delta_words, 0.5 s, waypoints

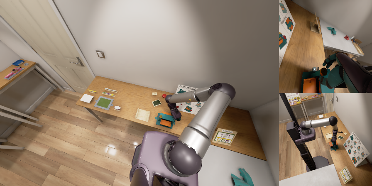R 337 885 316, 0 100 1, 67 1 -74, 34, tips 15 22 124, 24 72 126, 6 72 125, -10 41 64, -21 39 58. Base. Camera 1821, 0 83 55, 100 0 0

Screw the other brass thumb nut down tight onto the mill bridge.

R up 1 away 1 ccw 74 close 1t500500500i500500500m500501500r500499502l500500502 B500500500
